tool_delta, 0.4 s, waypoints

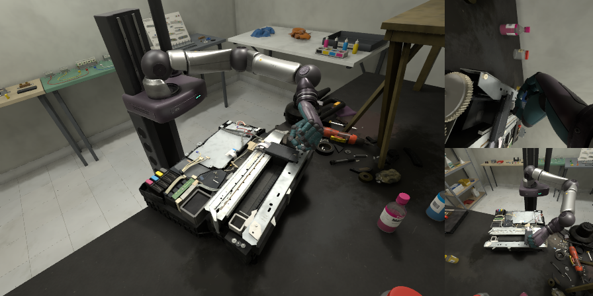R 169 440 512, -66 64 -40, 50 -3 -87, 0, tips 18 38 106, 19 54 108, 7 44 69, -10 41 62, -21 40 56. Base. Camera 583, -7 63 78, 99 11 0

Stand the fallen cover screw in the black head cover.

R502502511503483502500t500502499i501498499m500500501r500500500l500500501 B500500500
